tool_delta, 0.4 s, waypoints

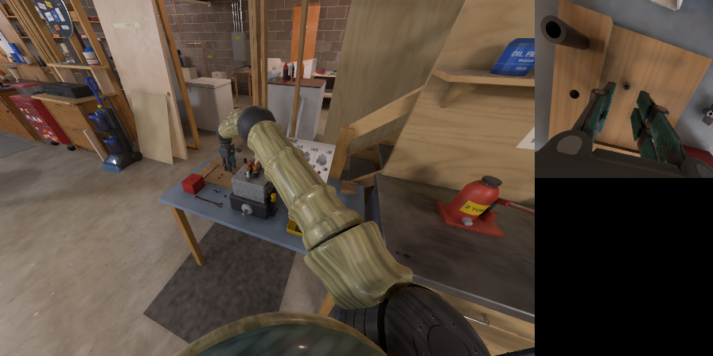R -230 625 909, 1 100 0, -37 1 -93, 36. Base. Head -32 38. Camera 682, 0 62 79, 100 0 0

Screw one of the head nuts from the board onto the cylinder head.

R500501516500500500485 B500500500 E501500
